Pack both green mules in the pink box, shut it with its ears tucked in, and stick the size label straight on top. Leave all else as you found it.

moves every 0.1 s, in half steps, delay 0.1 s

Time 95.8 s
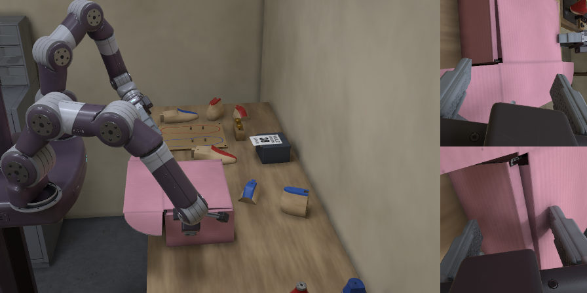C529 R484712537490567574495426567080e447619502 L451684619556556439492430429094e400589635

L490510497487482513500
L492508497491486509500
hold
hold
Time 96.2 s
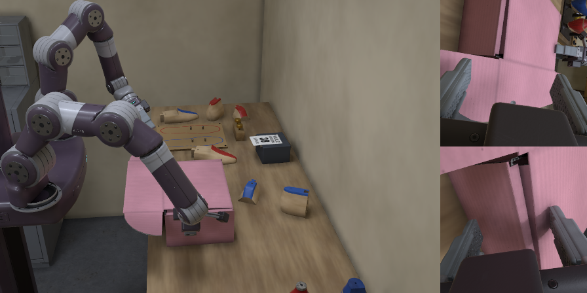C529 R484712537490567574495426567080e447619502 L449686619559555441507424436094e400589636

L498498500500500500500
hold
L498500498
L498504498
L498510500
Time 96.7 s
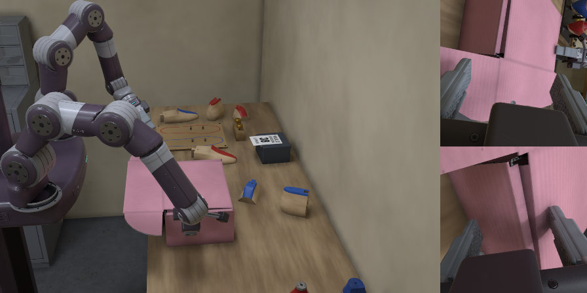C529 R484712537490567574495426567080e447619502 L449687619559555441507424436094e400590637

L496518500
L496524500
L496528500
L496530500
